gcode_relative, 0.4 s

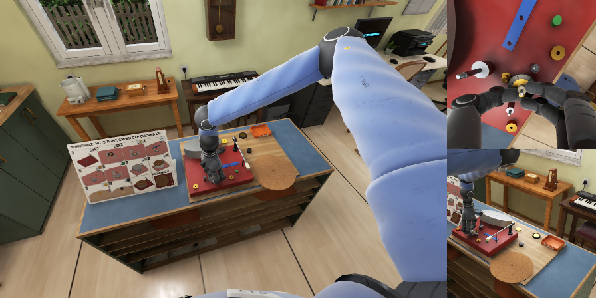R 662 -18 933, 0 0 -100, -82 -57 0, 6, tips 0 -16 158, 15 15 160, -15 9 159. Base. Head -7 46. Camera 138 -14 1676, 69 -8 -72, -12 -99 0

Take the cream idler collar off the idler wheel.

G91 G1 X0.2 Y0.0 Z6.0 A0.0 B0.0 C0.0 S0.0
M100 (index) 0.0 -1.0 -0.2
